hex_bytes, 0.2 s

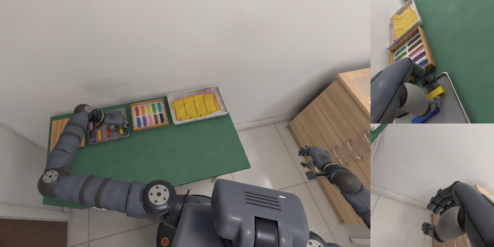R 552 813 268, 1 99 17, 5 -17 98, 25, tips 15 27 125, 21 67 125, 4 67 125, -12 67 121, -28 69 109. L -300 904 443, 0 100 0, -95 0 -30, 12, tips 15 -32 124, 24 -59 126, 6 -60 125, -10 -40 66, -21 -39 60. Base. Camera 924, 3 88 47, 100 -3 0

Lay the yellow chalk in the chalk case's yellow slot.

800800800800800800BD7800800800800800800800800800800800800800800800800800800800800800FFF80080F801802803803800813800800800800800800800800800800
